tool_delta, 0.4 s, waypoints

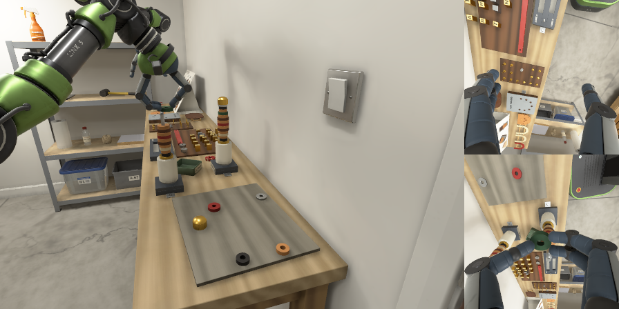R -167 129 654, 3 99 15, -95 7 -30, 20, tips 0 -19 129, 12 18 131, -12 18 131. L -387 86 1259, 0 100 0, -92 0 -40, 126, tips 0 75 145, 12 -74 147, -12 -74 147. Base. Camera 383, 0 36 93, 100 0 0

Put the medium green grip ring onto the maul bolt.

R442509506500499499485t500511494i500492496m500492496 L499500500 B500500500
